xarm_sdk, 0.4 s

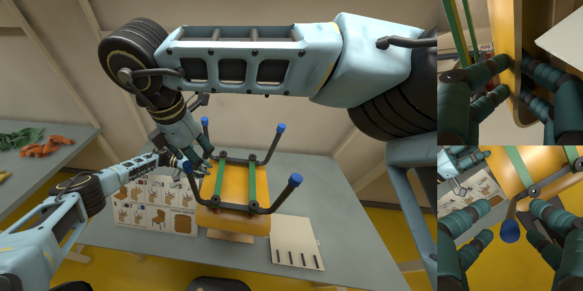R 368 93 1238, 17 -12 -98, -55 -83 0, 37, tips 19 -27 131, 19 27 131, -19 26 131, -19 -27 131. L 514 86 979, -12 -98 -17, 10 16 -98, 1, tips 18 10 130, 19 -7 130, -19 -6 130, -19 11 130. Base. Camera 136 9 1502, 72 6 -70, 8 -100 0
right.set_servo_cartesian([368.0, 92.9, 1238.4, 179.9, -12.0, -33.4])
right.set_gripper_position(281)
right.move_thumb(18.7, -26.6, 131.2)
right.move_index(18.6, 26.6, 130.9)
right.move_middle(-18.6, 25.9, 130.7)
right.move_ring(-18.6, -27.0, 131.2)
left.set_servo_cartesian([513.6, 86.5, 979.1, -99.8, 4.7, 171.9])
left.set_gripper_position(4)
left.move_thumb(18.4, 10.2, 129.8)
left.move_index(18.6, -6.6, 129.9)
left.move_middle(-18.6, -6.1, 130.0)
left.move_ring(-18.6, 11.0, 130.5)
base.move(0.0, 0.0, 0.0)

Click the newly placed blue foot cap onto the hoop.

right.set_servo_cartesian([368.6, 93.3, 1226.1, 179.9, -12.0, -33.4])
right.set_gripper_position(284)
right.move_thumb(18.7, -26.7, 131.2)
right.move_index(18.6, 26.9, 130.8)
right.move_middle(-18.6, 25.7, 130.4)
right.move_ring(-18.6, -27.5, 130.6)
left.set_servo_cartesian([513.7, 86.7, 978.6, -100.3, 4.6, 171.9])
left.set_gripper_position(0)
left.move_thumb(18.4, -14.8, 114.1)
left.move_index(18.6, 27.4, 104.8)
left.move_middle(-18.6, 28.9, 103.9)
left.move_ring(-18.6, -29.0, 98.5)
base.move(0.1, -0.1, 0.0)
